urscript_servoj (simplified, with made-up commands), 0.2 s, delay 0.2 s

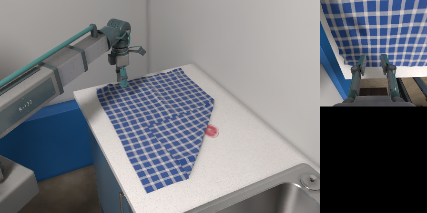R joints 3 95 106 106 0 -95 33, 717 -39 1004, 0 1 -100, -59 -81 -1, 36. Torso joints 681. Base. Camera -268 -745 1726, 72 38 -58, 47 -88 1
servoj([0.0601, 1.6616, 0.106, 0.106, 0.0068, -1.6614, 0.5726])
rq_move(158)
set_torso([0.681])
set_base([0.000, 0.000, 0.0000])

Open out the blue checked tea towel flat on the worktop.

servoj([0.2211, 1.6658, 0.092, 0.092, 0.0023, -1.6695, 0.3695])
set_base([0.000, 0.000, 0.0001])
